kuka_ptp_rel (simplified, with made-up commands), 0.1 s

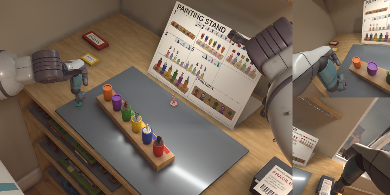R joints 105 55 -92 115 54 -74 72, 705 -207 399, 12 1 -99, 99 -10 12, 119, tips 21 -14 152, 30 130 154, 6 130 155. L joints 2 52 -12 128 11 -85 88, 512 397 93, 18 -11 -98, -65 -76 -3, 20, tips 24 -30 133, 25 -87 135, 8 -54 93. Torso joints 561. Camera 55 -473 997, 46 55 -70, 76 -65 0

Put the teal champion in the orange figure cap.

R: PTP_REL {A1 -0.01, A2 -0.01, A3 0.00, A4 -0.07, A5 0.01, A6 0.04, A7 -0.04}
L: PTP_REL {A1 -1.34, A2 0.36, A3 0.90, A4 -0.75, A5 0.34, A6 1.52, A7 0.08}
L: GRIP(20.1)
